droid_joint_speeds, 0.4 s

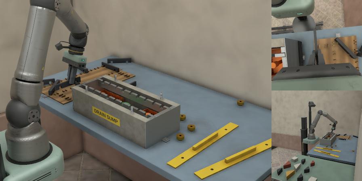R joints -8 20 22 109 2 68 30, 386 210 87, -31 1 -95, 1 100 0, 8. Torso joints 397. Base. Camera -529 -1147 777, 63 65 -42, 71 -70 -2

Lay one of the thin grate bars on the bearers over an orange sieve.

[0.29, -0.21, -0.12, -0.19, 0.00, 0.50, -0.40, 1.00, 0.000, 0.000, 0.000, 0.000]
